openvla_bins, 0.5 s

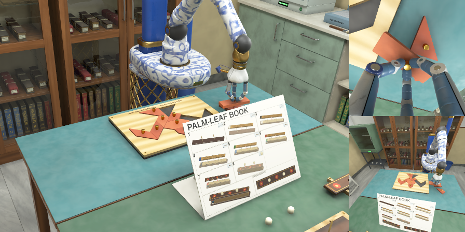R 267 -80 1696, -4 85 53, 85 -25 46, 8, tips 0 -12 146, 11 7 146, -10 6 146. Base. Camera 849, 4 -87 -50

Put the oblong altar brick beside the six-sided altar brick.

57 143 96 129 188 166 9 128 128 128 128 128 128 128 128 128 128 128 128
